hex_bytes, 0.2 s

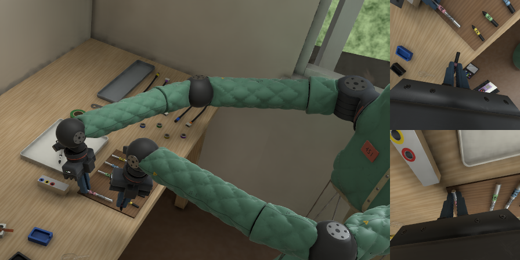R -153 1049 997, 25 96 -9, 33 0 94, 9. L -28 961 875, -18 98 7, 98 17 13, 7. Camera 1852, 12 60 79, 98 -19 0

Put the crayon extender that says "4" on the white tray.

7CA80C7477FC7FE82DFF18107F580E800800800FFF
